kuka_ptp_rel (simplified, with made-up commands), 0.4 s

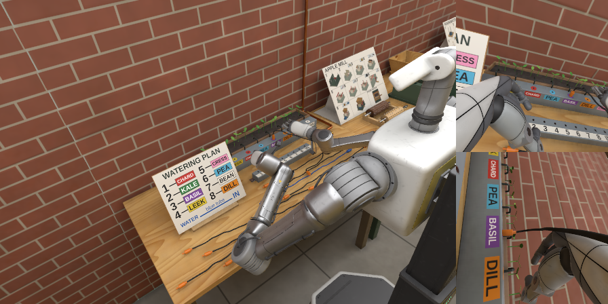R joints 32 38 -55 85 -59 -39 62, 758 -191 127, 86 -35 -37, 51 69 51, 11, tips 17 31 122, 18 71 123, 7 47 80, -11 44 71. L joints 22 40 -42 127 14 -63 102, 589 92 160, 19 -71 -68, -95 -30 5, 22, tips 15 -24 122, 17 -77 124, 6 -47 80, -11 -43 71. Torso joints 764. Base. Camera -227 740 1003, 70 -38 -60, -55 -83 -12

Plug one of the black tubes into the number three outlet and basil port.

R: PTP_REL {A1 0.23, A2 1.05, A3 -0.87, A4 -1.85, A5 -7.86, A6 1.20, A7 2.23}
R: GRIP(11.7)
